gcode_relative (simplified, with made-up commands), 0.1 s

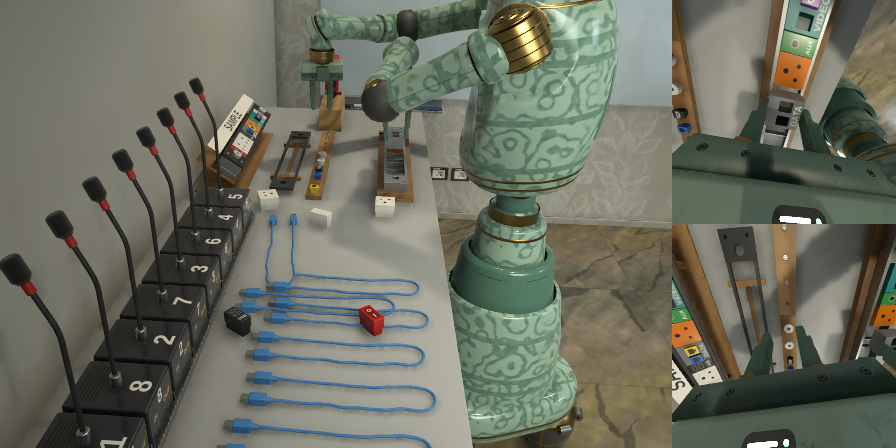R 542 -132 950, 0 0 -100, -95 -32 0, 33. L 328 -103 899, 0 0 -100, -99 -15 0, 44. Base. Camera 130 1512 1474, 19 -86 -47, -97 -22 1

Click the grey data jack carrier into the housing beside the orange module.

T2 G91 G1 X-0.2 Y0.1 Z-2.2 A0.0 B0.0 C0.0 S34.0
